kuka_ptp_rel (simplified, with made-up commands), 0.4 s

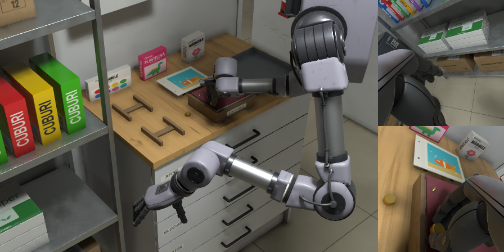R joints -13 2 95 -34 -70 75, 357 -372 71, -1 1 -100, 40 -92 -1, 14, tips 15 32 124, 22 61 125, 5 61 125, -11 40 61, -27 38 55. L joints -20 23 123 14 -65 14, 381 348 179, 0 0 -100, -100 0 0, 96, tips 15 12 123, 26 -105 124, 5 -106 125, -16 -106 122, -40 -102 103. Torso joints 781. Base. Camera 112 1356 1239, 15 -79 -59, -98 -19 0

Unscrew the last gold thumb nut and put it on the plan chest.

R: PTP_REL {A1 -8.21, A2 12.65, A3 8.09, A4 32.02, A5 20.22, A6 -47.11}
R: GRIP(0.4)
R: SET_ring({ring_x -0.1, ring_y 1.0, ring_z -3.4})
R: SET_little({little_x 0.0, little_y 0.5, little_z -0.9})
